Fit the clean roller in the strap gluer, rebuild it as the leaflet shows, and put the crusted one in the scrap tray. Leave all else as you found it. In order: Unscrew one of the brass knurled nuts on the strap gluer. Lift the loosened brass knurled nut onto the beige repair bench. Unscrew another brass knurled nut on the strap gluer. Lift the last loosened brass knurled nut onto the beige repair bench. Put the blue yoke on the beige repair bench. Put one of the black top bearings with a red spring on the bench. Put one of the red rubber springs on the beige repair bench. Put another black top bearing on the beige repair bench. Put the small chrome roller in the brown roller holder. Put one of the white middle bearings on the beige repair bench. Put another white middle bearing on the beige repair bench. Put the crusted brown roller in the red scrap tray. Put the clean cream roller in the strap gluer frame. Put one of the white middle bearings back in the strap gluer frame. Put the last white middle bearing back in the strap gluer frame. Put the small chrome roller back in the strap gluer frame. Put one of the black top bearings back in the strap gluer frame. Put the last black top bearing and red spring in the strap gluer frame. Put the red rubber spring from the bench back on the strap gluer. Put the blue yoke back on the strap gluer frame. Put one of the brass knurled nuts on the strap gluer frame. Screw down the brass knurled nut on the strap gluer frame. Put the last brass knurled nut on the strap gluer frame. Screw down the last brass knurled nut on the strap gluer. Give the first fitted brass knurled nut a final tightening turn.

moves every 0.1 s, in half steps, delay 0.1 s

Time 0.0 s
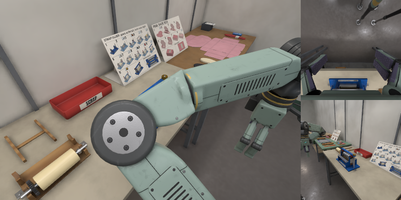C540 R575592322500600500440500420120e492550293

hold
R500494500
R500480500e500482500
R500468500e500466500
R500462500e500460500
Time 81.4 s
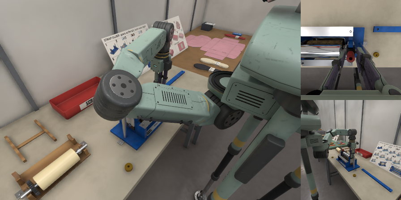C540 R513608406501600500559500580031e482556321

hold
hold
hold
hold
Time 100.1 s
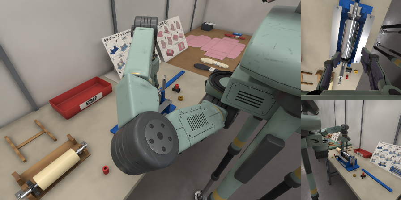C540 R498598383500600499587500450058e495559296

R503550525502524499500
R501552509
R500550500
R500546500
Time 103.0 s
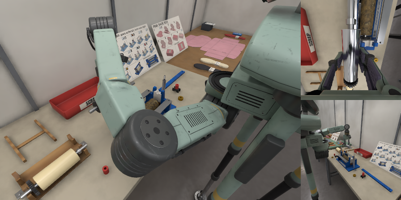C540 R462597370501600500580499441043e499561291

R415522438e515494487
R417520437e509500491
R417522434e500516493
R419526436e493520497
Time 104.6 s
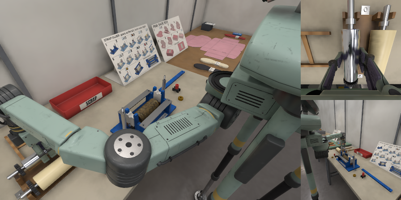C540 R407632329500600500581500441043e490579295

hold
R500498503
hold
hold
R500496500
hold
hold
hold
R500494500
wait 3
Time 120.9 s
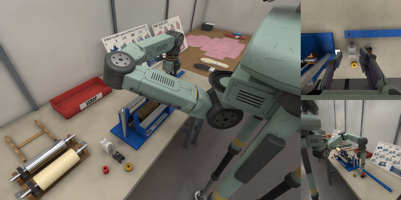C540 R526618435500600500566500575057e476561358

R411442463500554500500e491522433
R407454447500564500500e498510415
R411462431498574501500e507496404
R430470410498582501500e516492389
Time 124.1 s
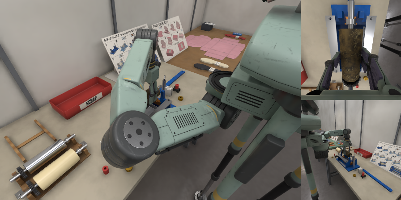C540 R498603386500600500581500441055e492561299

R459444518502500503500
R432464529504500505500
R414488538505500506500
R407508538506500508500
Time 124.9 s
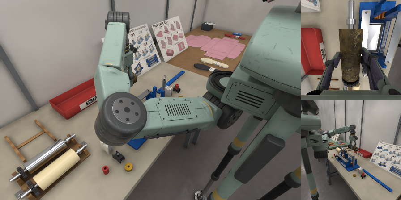C540 R466598399495600505580507441055e484563312

R407528538502500503500
R408528540504500505500
R411526537
R409526539
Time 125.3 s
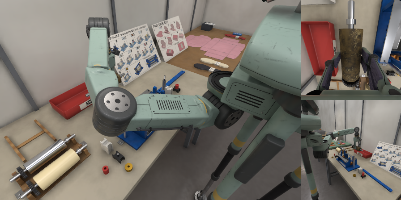C540 R446604407493600506580509441055e478567323

R407528538502500503500
R408528537
R413526536
R421524535502500506500
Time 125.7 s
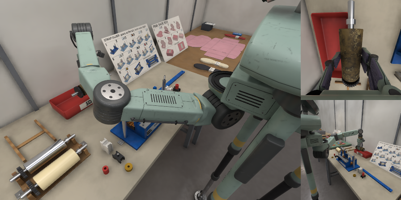C540 R426611415493600506580509441055e474570337

R436520527
R454514518
R477504509
R491498504
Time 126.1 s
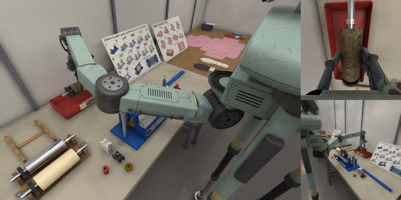C540 R413616420491599507580511441055e473572346

hold
hold
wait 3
R503492500
hold
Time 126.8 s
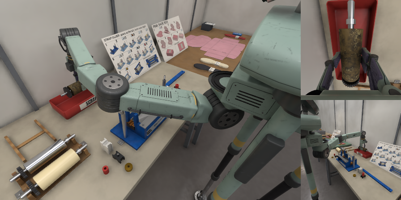C540 R413617421491599507580512441055e473572346

hold
hold
R501516502
R500538503
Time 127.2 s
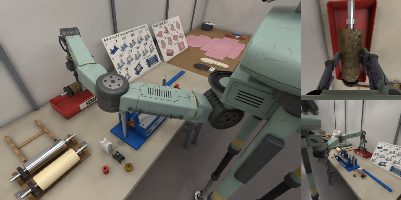C540 R413618421491599507580512441055e473573346

R500550503
R497550502
R497544502
R497536502
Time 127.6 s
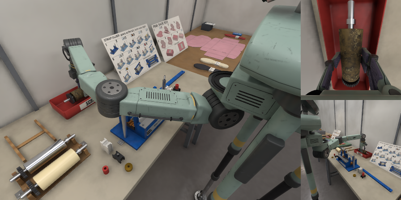C540 R412630422491599507580512441055e472579345

R500518503
R501502502
hold
hold
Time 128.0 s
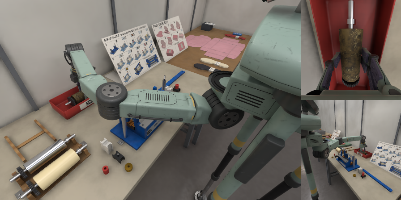C540 R412633422490599507580512441055e472581346

R499500498500500500515
R499500498500500500511
hold
hold
hold
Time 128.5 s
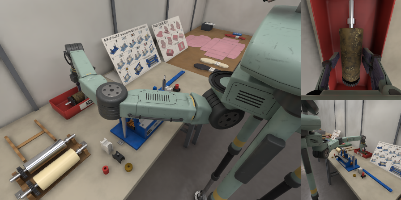C540 R412633422490599507580512441066e472580346

hold
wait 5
R500502500
hold
hold
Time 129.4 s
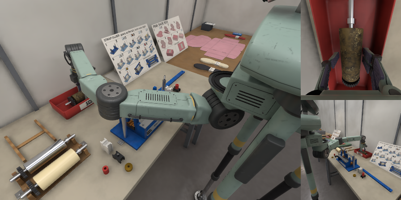C540 R412633422490599507580512441066e472581346

hold
R502474499
R505446496500500500505
R509430489
R510426476
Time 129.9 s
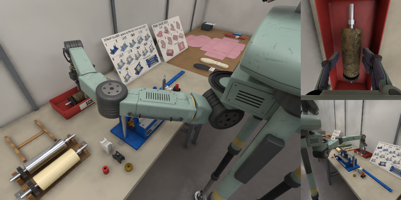C540 R413626421490599507580512441071e473576345

R511436443496500495497
R512450407494500492500
R511476383494500492500
R510494371497500492500
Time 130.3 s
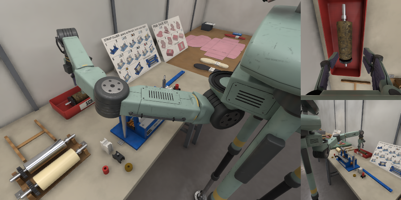C540 R415613406493600504580508441068e475570332

R511504369497500492500
R511506369496500495500
R513506367
R513508367498500497500
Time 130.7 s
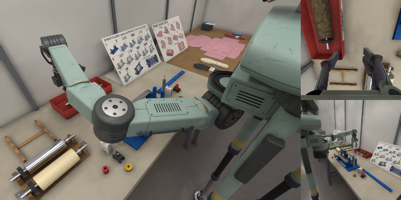C540 R418614378496600503580505441068e483571309

R511508369496500495500
R510508371
R509510370
R511510369498498497500e556488437
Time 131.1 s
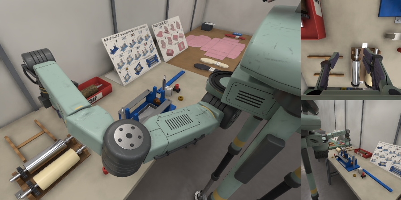C540 R420615349498600501580503441068e493573292

R510510377e553486447
R508508388
R506510416499500498500
R505508439
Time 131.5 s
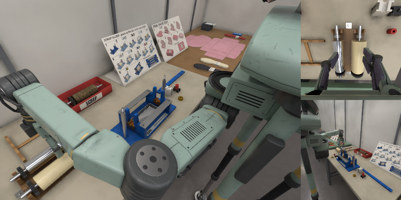C540 R423617323499600501581501441068e503572282

R502504469499500498500
hold
R499500498
R500500500
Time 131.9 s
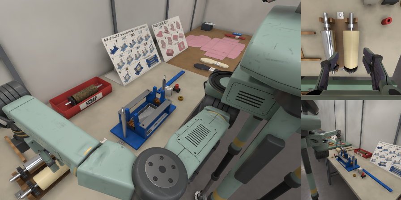C540 R423618318500600501581500441068e505572281

hold
hold
R499516498
R498534497
R500546497
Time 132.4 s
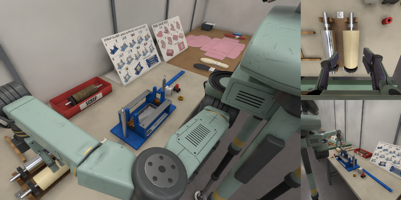C540 R423620317500600500581500441068e505574281

R500550500
R500544500
R500532500
R500520500
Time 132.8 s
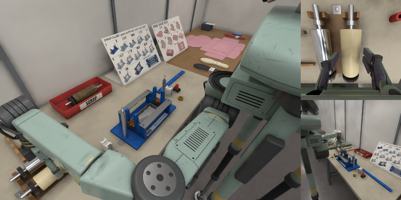C540 R423630317500600500581500441068e505579280

hold
R500502500
R500500500500500500477
hold
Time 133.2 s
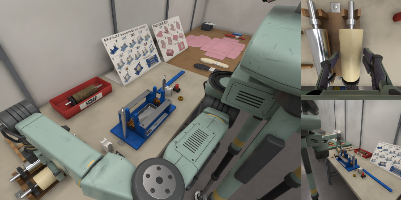C540 R423632317500600500581500441068e505579280

hold
hold
hold
hold
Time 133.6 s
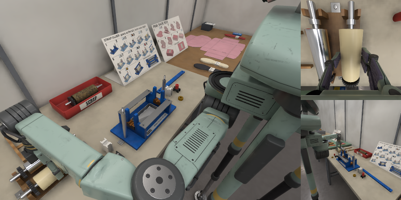C540 R423632317500600500581500441055e505579280

hold
hold
hold
hold
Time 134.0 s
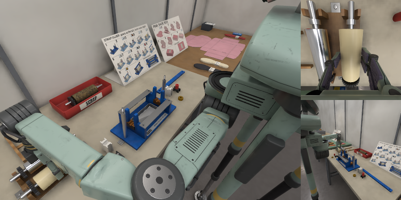C540 R423632317500600500581500441055e505579280

R500476500
R500450500
R506424505
R515408514
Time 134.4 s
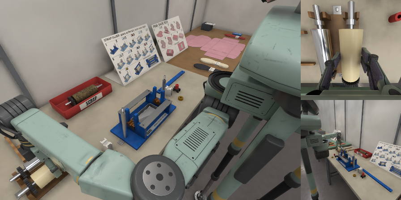C540 R423623317500600501581500441055e505575280

R531414532
R546426550
R557436562
R564444567
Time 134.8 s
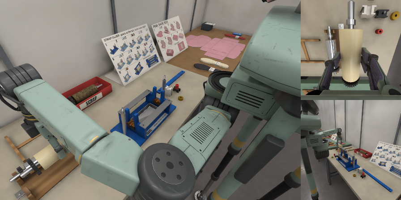C540 R432607327500600500581500441055e508566281

R567450572
R563454570
R563454570
R566454573
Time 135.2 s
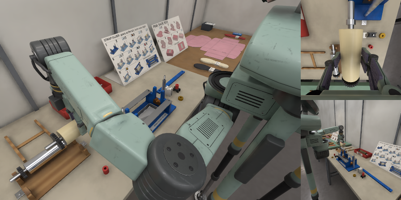C540 R447598343500600500581500441055e509560282

R567454575
R566456573
R567458572
R570460573e486476525
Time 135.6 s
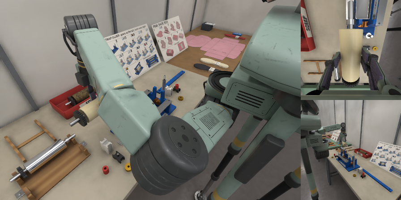C540 R461589359500600500581500441055e508553286

R573464570e476490528
R577472568e474494529
R580482566e476494528
R585494562e477492529
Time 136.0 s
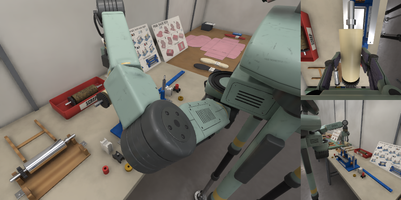C540 R478584374500600500581500441055e504550292

R586516557e477498526
R582536549
R563554536
R548570525
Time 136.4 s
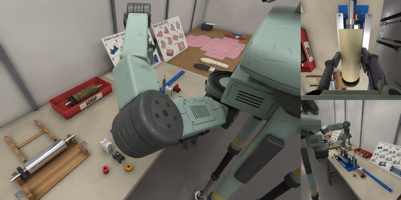C540 R495592384499600500581500441055e500550296

R525570514
R509564506
R503560500
R500556500500500500500
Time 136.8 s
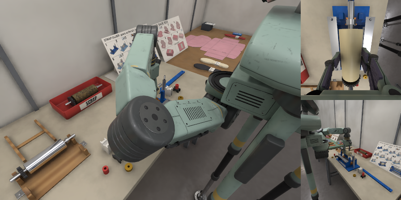C540 R498607386500600500581500441055e497555296

R500550500
R500540500
R502522499
R500504500
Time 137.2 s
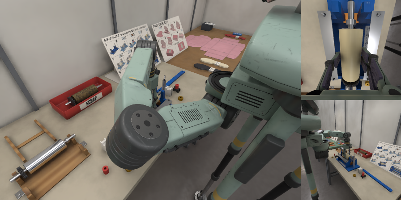C540 R498617386500600500581500441055e495559296

hold
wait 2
R502498499
R502502499
R500506500
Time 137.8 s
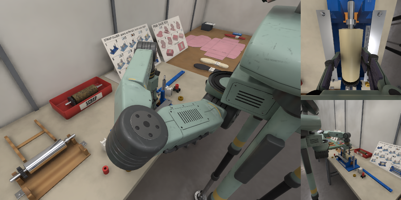C540 R498618386500600500581500441055e495559296

R500506500
R500506500
R500506500
R500506500
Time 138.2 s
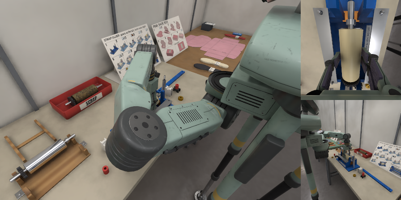C540 R498620386500600500581500441055e495560296

R502506499
R502506499
R500506500
R500506500
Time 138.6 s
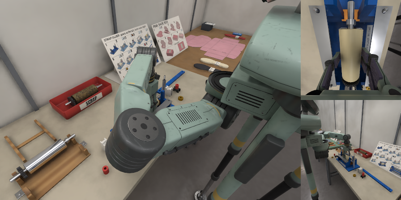C540 R498623386500600500581500441055e494561296

R500508500
R500506500
R500506500
R500504500
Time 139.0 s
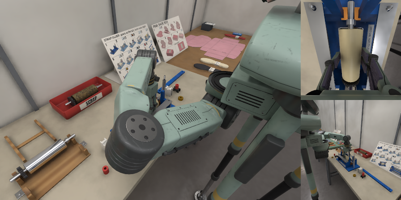C540 R498625386500600500581500441055e494562296

R500502500
hold
hold
hold
R502496499498500501515
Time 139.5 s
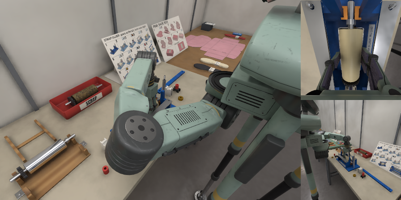C540 R498626386500600500581500441055e494563296

R500500500500500500505
R500502500
hold
hold
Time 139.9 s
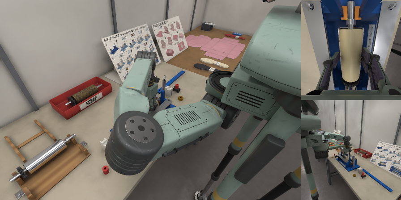C540 R498626386500600501581500441060e494563296

hold
R500474500
R500448500498500501478
R495434496500492500500
R484430492500480500500
